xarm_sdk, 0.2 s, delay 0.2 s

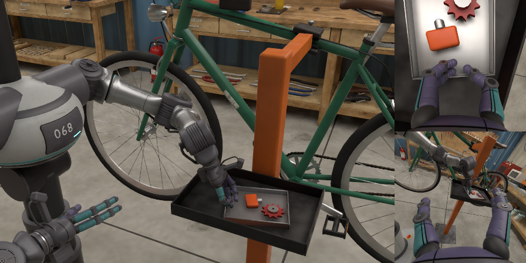R 313 -152 163, 10 99 -7, 90 -6 42, 83, tips 0 -50 96, 8 49 97, -8 49 97. L 447 132 20, 46 7 -89, 15 -99 0, 8, tips 0 10 95, 8 -10 96, -8 -10 96. Camera 685 -530 560, -39 80 -46, 90 43 -1
right.set_servo_cartesian([312.7, -151.6, 162.6, 99.4, -64.7, 165.7])
right.set_gripper_position(850)
right.move_thumb(0.0, -49.8, 96.1)
right.move_index(7.6, 49.0, 96.9)
right.move_middle(-7.6, 49.0, 96.9)
left.set_servo_cartesian([446.7, 132.1, 19.8, -179.9, -27.6, 8.7])
left.set_gripper_position(86)
left.move_thumb(0.0, 9.8, 95.0)
left.move_index(7.6, -9.7, 95.8)
left.move_middle(-7.6, -10.1, 96.3)

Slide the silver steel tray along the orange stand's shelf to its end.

right.set_servo_cartesian([312.5, -151.5, 162.7, 99.4, -64.7, 165.7])
left.set_servo_cartesian([395.7, 137.4, 19.2, -180.0, -23.0, 2.4])
left.set_gripper_position(150)
left.move_thumb(0.0, 13.0, 96.4)
left.move_index(7.6, -12.6, 96.8)
left.move_middle(-7.6, -13.1, 96.7)
